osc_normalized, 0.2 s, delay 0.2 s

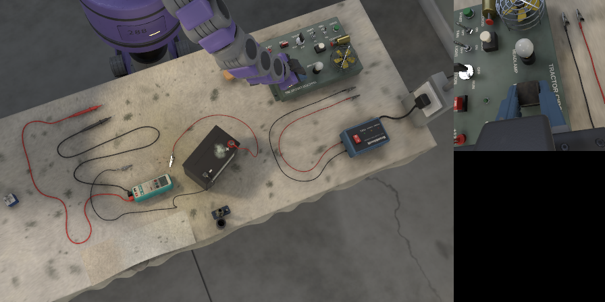R 427 429 76, -13 66 -74, 99 14 -5, 28. Camera 907 9 1303, -24 11 -97, 27 96 4

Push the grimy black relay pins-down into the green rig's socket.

[0.001, 0.004, 0.000, 0.002, 0.005, -0.011, 0.03]
